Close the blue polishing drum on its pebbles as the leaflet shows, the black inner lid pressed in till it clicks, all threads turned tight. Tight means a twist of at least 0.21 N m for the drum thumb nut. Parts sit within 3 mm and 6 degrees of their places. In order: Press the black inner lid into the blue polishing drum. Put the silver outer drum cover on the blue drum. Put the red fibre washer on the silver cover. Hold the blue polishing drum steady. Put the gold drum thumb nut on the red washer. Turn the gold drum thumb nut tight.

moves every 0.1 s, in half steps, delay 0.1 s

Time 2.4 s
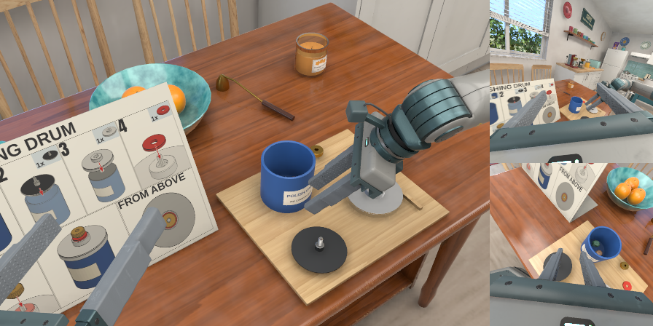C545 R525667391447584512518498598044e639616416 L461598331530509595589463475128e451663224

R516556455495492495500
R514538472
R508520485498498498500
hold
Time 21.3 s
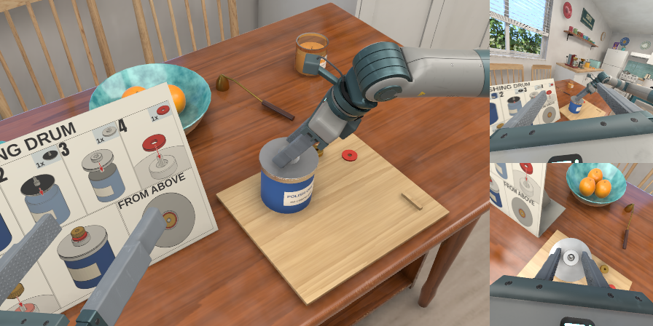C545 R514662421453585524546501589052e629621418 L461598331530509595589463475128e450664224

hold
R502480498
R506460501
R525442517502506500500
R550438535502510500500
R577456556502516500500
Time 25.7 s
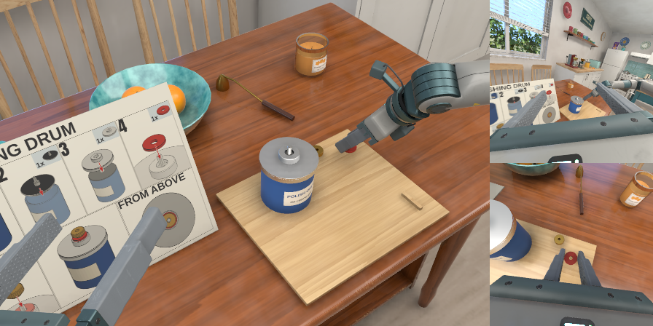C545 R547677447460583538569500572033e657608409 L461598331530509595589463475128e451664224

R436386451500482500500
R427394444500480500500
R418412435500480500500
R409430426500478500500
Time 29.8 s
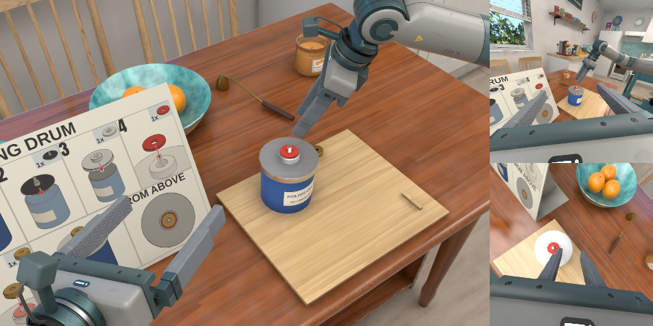C545 R523655434466593511516494599046e627615419 L476623356540520589590476464128e460671240

R532540540498466474500 L557590587492514517500e536512566
R531546536500466474500 L557590587493514519500
R529554534500466474500 L555590587495514519500
R527560533500466474500 L555590587495514519500
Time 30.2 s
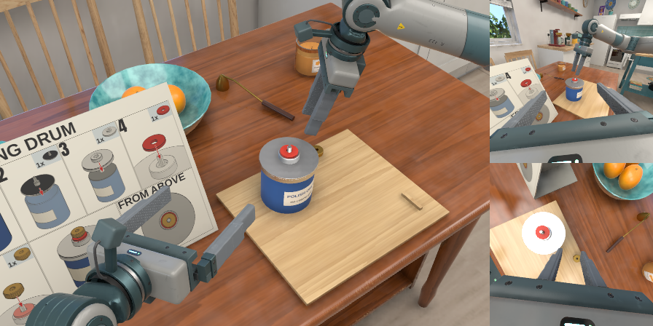C545 R529662441479598504494495600046e623616420 L486639372546528584589484457128e466673251

R525564531500466474500 L555590587494514517500
R526568529501466476500 L555590587492514517500
R521570521499470478500 L555590587492514517500
R518568516499476482500 L555588585493512519500
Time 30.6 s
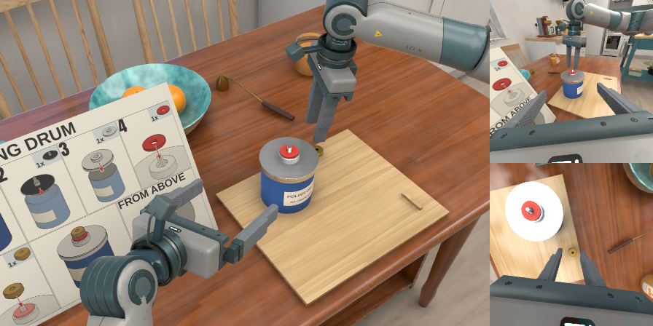C545 R533674447493600500473498596046e617619420 L495654388550536579586491450128e471672262

R509554507500484488500 L552586583495512519500e543484577
R506536501 L548580578494512517500
L540566565496510513500
R502504498 L531548546495506511500
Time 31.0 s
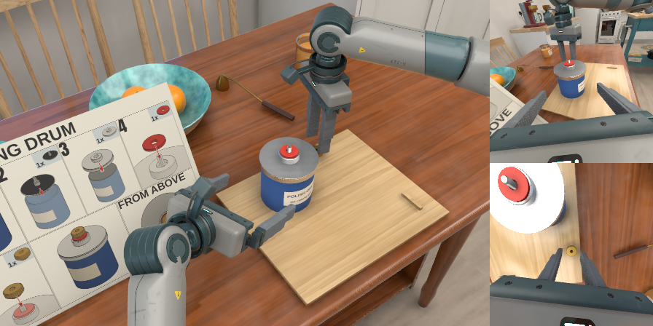C545 R535683449500600500465501594046e614622420 L504670402552544573582498443128e478669274

L516526524
hold
hold
L500496498
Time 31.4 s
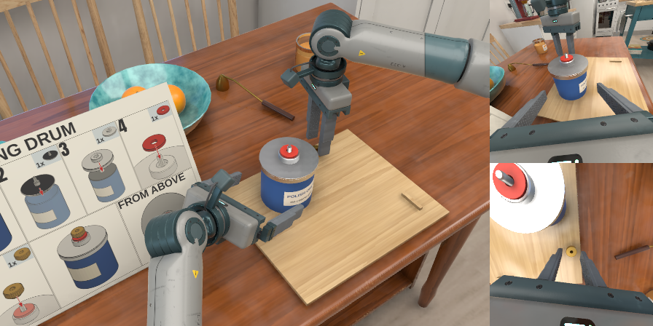C545 R535684449500600500465500594046e614622420 L507675407552547571581500441128e480668277

hold
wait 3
L501494496
hold
hold
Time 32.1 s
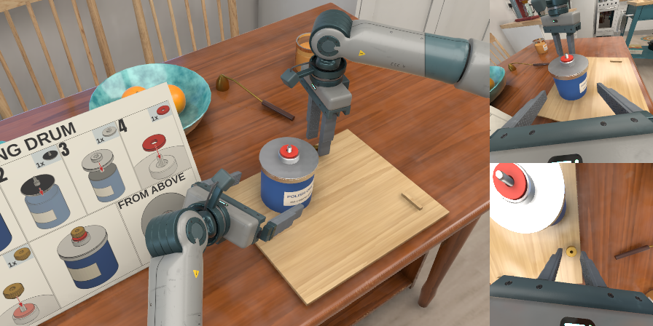C545 R535684449500600500465500594046e614622420 L507674407551547572581500442128e480668277

hold
R500512498 L510504511
R500526498 L520512525502502500500
R500534498 L535520544
R500532498 L540522553
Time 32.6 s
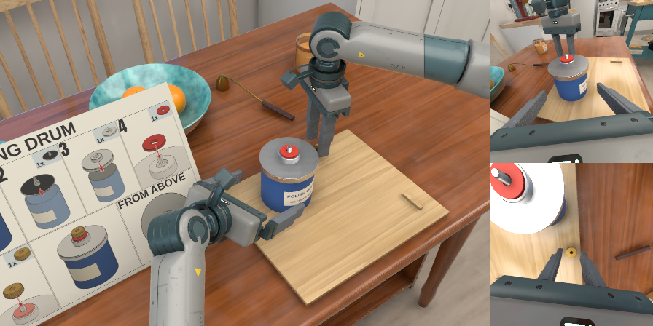C545 R534686449500600500465500594046e614623419 L509676410552547571581500441128e482667280

L544516556
L542510553500500500488
L537506543
R502498498 L529504536
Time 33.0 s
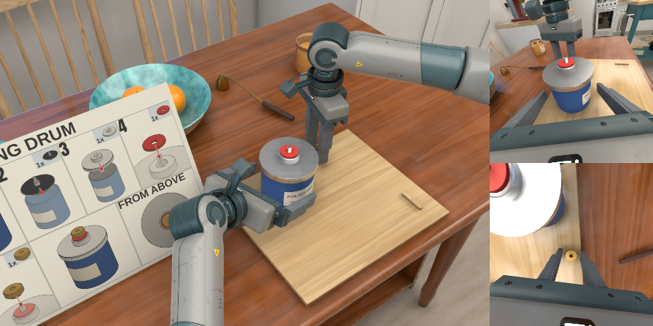C545 R534690449500600500465500594046e614624419 L516679419553547571580500440116e488663289

L517500522
hold
hold
R499496496500500500460 L499498496500498500460
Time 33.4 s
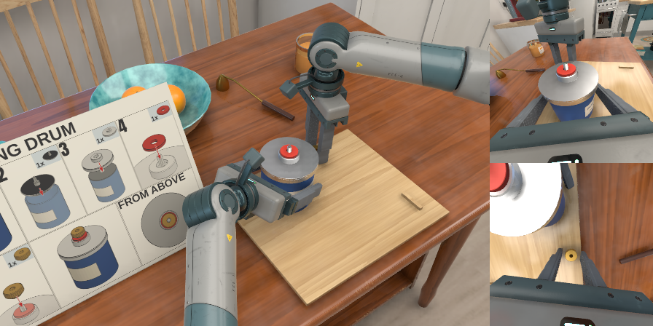C545 R534690449500600500465500594046e614624419 L519679423553547571580500441116e490662291

R499496496500500500460 L501498496500498500460
R500496498500500500460 L502498498500500500460
R500498498500500500490 L502498498500500500490
R502496498500500500490 L502498498500500500490
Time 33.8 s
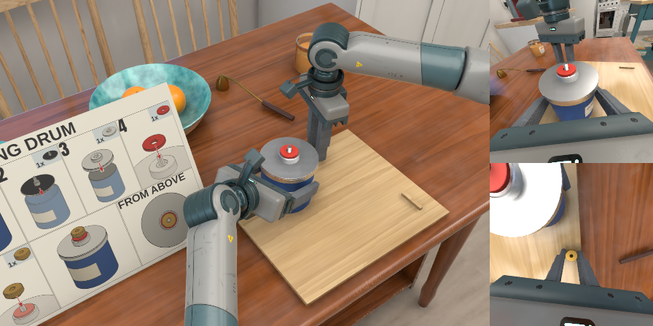C545 R534690449500600500465500594028e614624419 L519679423552547571581500441103e490662291

R502496498500500500490 L502498498500500500490
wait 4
R499478496
R497456494500496500500
R492426487500484500500
